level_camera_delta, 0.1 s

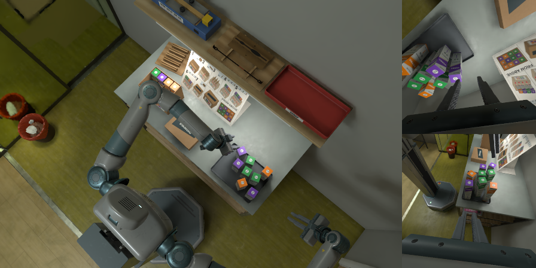R 351 1461 16, -44 82 37, 65 0 76, 16. L 98 1510 392, 46 87 20, -40 0 92, 51. Base. Camera 1723, -5 96 28, 100 5 0

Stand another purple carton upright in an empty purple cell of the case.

R500500500 L531509468499504499500 B500500500
